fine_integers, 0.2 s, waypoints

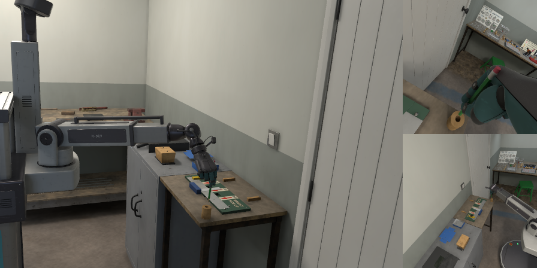R 640 -387 155, 20 2 -98, 1 -100 -2, 0, tips 16 40 122, 23 51 120, 6 54 123, -8 28 64, -17 31 56. Base. Camera -11 -1730 739, 39 89 -24, 92 -38 7
64016,-38731,15531,-31081,-179,-3195,0,1638,4012,12165,2307,5082,11998,551,5436,12303,-783,2842,6415,-1700,3112,5632,0,0,0

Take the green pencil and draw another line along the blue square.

64819,-37498,16626,-30954,-163,-3286,0,1447,5295,11647,2211,4793,11883,552,4452,11816,-799,2850,6271,-1649,3074,5756,-7,2,-1
